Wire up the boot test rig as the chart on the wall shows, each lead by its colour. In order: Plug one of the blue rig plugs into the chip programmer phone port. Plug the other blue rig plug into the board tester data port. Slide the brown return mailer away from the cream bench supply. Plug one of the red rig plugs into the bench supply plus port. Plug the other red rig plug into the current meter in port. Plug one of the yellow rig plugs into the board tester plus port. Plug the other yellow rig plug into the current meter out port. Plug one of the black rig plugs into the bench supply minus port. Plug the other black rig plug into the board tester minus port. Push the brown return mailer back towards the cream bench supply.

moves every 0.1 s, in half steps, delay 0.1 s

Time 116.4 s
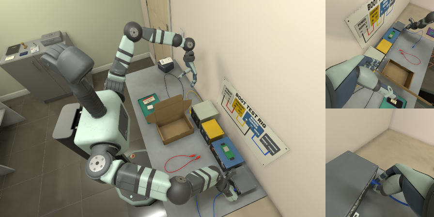C553 R576746284542585533533519408002t511529604i513551606m505538553r491537547e501653274 L522665417443567453419443516081t513510603i518411604m503411605r489410602e458595437

Rt500499500i500501500
R494498498
Rt500499500
Rt500499500i500500499
Rt500498500i500502500
Rt500494500i499507499m500500502r500499502
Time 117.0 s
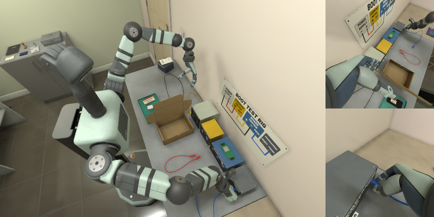C553 R576746284541585533533519408004t511527604i513552606m505538553r491537547e501653274 L522665417443567453419443516081t513510603i518411604m503411605r489410602e458595437

Rt501493500m500499504r500498505
Rt501495500m500498505r500498505
Rt501498500i500501500m500499505r500498505
Rm500500504r500499504
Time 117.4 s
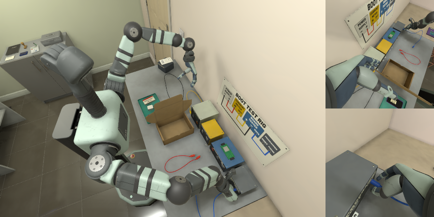C553 R576746284541585533533519408013t512521604i512558605m505536557r491534551e501653274 L522665417443567453419443516081t513510603i518411604m503411605r489410602e458595437

Rm500501503r500500503
Rm500501503
Rm500500502r500500501
R494492498m500500502
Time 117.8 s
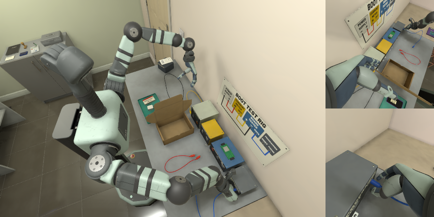C553 R576746284541585533533519408013t512521604i513558605m505537561r491534555e501653274 L522665417443567453419443516081t513510603i518411604m503411605r489410602e458595437

R488486496
R480472492
R470462490498496500500
R456460487498490500500
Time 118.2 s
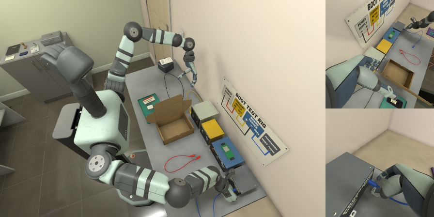C553 R572741283541585533534519408013t512521604i513558605m505537562r491534555e500648269 L522665417443567453419443516081t513510603i518411604m503411605r489410602e458595437

R442466487498482500500
R426476485498474498500
R414486483496466498500
R410494485496462498500
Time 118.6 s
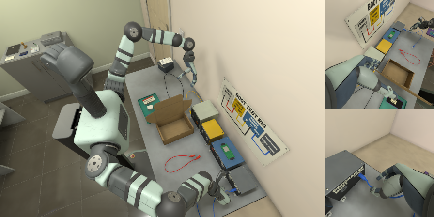C553 R557736280536585538550517415013t512521604i513558605m505537562r491534555e493639255 L522665417443567453419443516081t513510603i518411604m503411605r489410602e458595437

R416498489496462498500
R426500493496462496500
R436498497498460496500e447504441
R446498501498460496500e447504447
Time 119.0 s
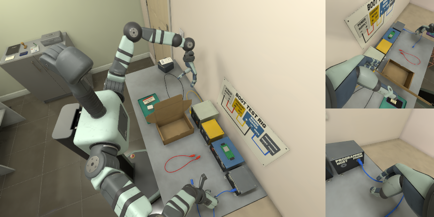C553 R542736279526586544572514432013t512521604i513558605m505537562r491534555e481637242 L522665417443567453419443516081t513510603i518411604m503411605r489410602e458595437

R450498503498460496500e453508457
R454500503496460496500e459510465
R456500503496460496500
R456498505498460496500
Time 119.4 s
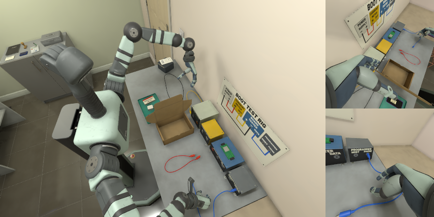C553 R532736280515586549588510454013t512521604i513558605m505537562r491534555e472639233 L522664417443567453419443516081t513510603i518411604m503411605r489410602e458596437

R454500505498460496500
R458500505498460494500
R462502507498460496500
R472504512498460496500
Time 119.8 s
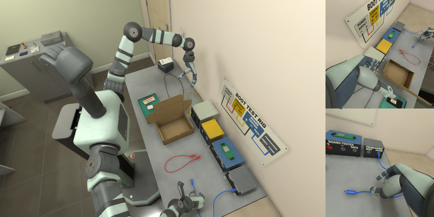C553 R523736282504586551598507481013t512521604i513558605m505537562r491534555e464640229 L522664417443567453419443516081t513510603i518411604m503411605r489410602e458596437

R484506516498460496500
R494512520498460496500
R504514524500462496500
R506520522500466496500
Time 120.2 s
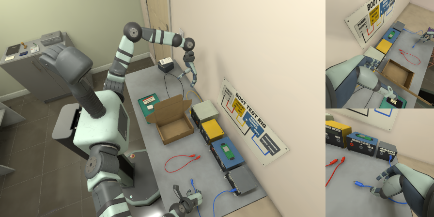C553 R521738286492587549599504509013t512521604i513558605m505537562r491534555e468641231 L522665417443567453419443516081t513510603i518411604m503411605r489410602e458596437

R504526520500472496500
R502532514500482496500
R500534510502488498500
R498528504
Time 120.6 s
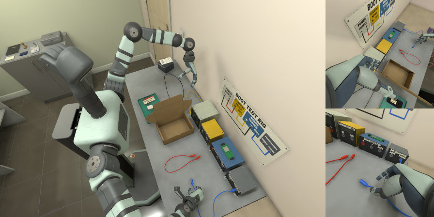C553 R522745289486587548597502525013t512521604i513558605m505537562r491534555e475645235 L522665417443567453419443516081t513510603i518411604m503411605r489410602e458596437

R498518500
R498508500
hold
hold
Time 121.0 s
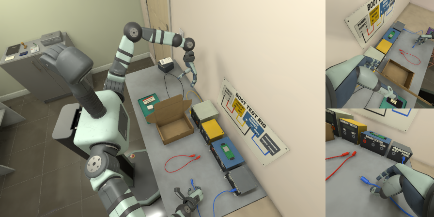C553 R522748289486586548597502525013t512521604i513558605m505537562r491534555e477647236 L522665417443567453419443516081t513510603i518411604m503411605r489410602e458595437

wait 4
R500498502
hold
hold
R498500500
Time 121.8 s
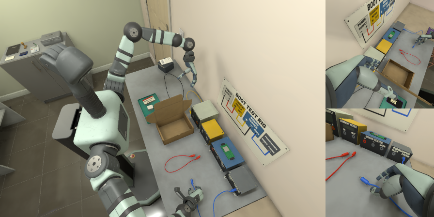C553 R522748289486586548597502525013t512521604i513558605m505537562r491534555e477647236 L522665417443567453419443516081t513510603i518411604m503411605r489410602e458596437

hold
hold
R498500506500502500500
R498506512498506500500
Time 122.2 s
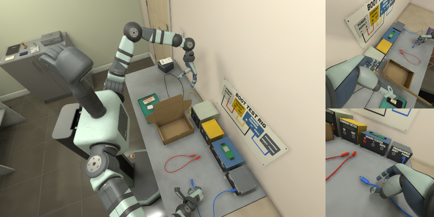C553 R522748289486586548597502525013t512521604i513558605m505537562r491534555e477647237 L522665417443567453419443516081t513510603i518411604m503411605r489410602e458596437

R498512524498510500500
R495518534500514500500
R495520536500514500500
R496520530500512498500
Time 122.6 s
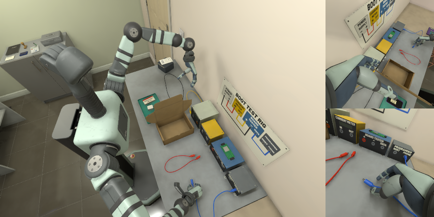C553 R522751295490587549599502516013t512521604i513558605m505537562r491534555e480650239 L522665417443567453419443516081t513510603i518411604m503411605r489410602e458596437

R498514520
R498510510500502500500
R498504504
hold
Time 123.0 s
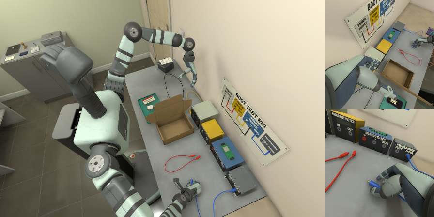C553 R522754298492587549599502513013t512521604i513558605m505537562r491534555e482653241 L522665417443567453419443516081t513510603i518411604m503411605r489410602e458595437

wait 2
R498502500
R498506500
R500508500
R500508500
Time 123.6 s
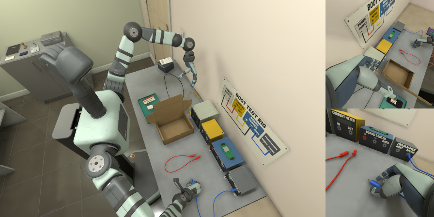C553 R522755298492587549599502513013t512521604i513558605m505537562r491534555e482654242 L522665417443567453419443516081t513510603i518411604m503411605r489410602e458596437

R498508500
R498498500
hold
hold
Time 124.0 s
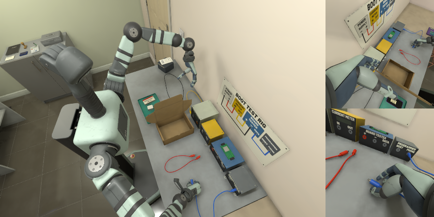C553 R522755298492587549599502513013t512521604i513558605m505537562r491534555e483654242 L522665417443567453419443516081t513510603i518411604m503411605r489410602e458596437

R498500502
hold
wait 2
Rt500503500i500496500
Rt500504500i500495500
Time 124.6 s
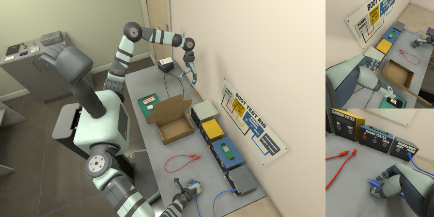C553 R522756298492587549599502513012t512522604i513558605m505537562r491534555e483654242 L522665417443567453419443516081t513510603i518411604m503411605r489410602e458596437

Rt500504500i500495500
R496500500t500504500i500495500
Rt500503500i500494500
Rt500503500i501494500
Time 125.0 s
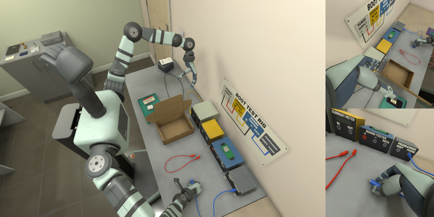C553 R522755298492587549599502513005t513526604i513552606m505537562r491534555e483654242 L522665417443567453419443516081t513510603i518411604m503411605r489410602e458596437

R498500500t500504500i501494500
Rt500499500i500497499
R498502500t501504499i501494498m500500499
Rt501508497i502491496m500500497r500500497
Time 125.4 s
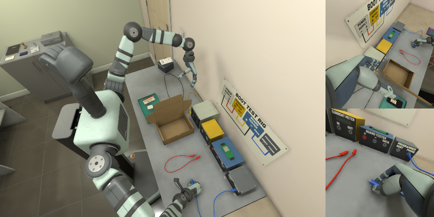C553 R522756298492587549599502513003t513526605i513549606m505537562r491534555e483654242 L522665417443567453419443516081t513510603i518411604m503411605r489410602e458596437

Ri501492497
Rt500508498m500500497
Rm500500497r500500498
Rr500500498
